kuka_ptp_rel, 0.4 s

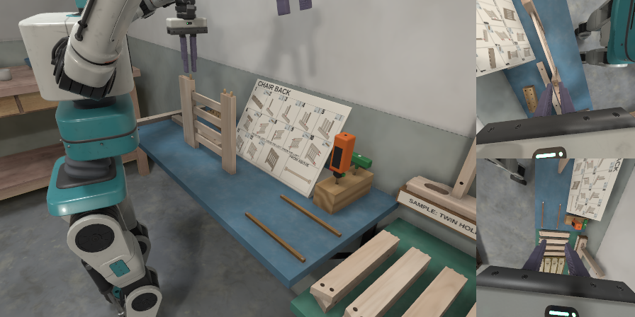R joints 152 41 -118 72 -64 114 -79, 447 -350 540, 17 -14 -98, 96 23 14, 48. L joints 114 46 -87 117 -66 100 -12, 361 175 318, 0 0 -100, -100 -8 0, 17. Torso joints 398. Base. Camera 97 -910 563, 34 81 -49, 92 -38 1

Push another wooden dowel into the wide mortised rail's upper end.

L: PTP_REL {A1 -0.21, A2 0.07, A3 -0.09, A4 0.18, A5 -0.23, A6 -0.18, A7 0.04}
L: GRIP(0.2)
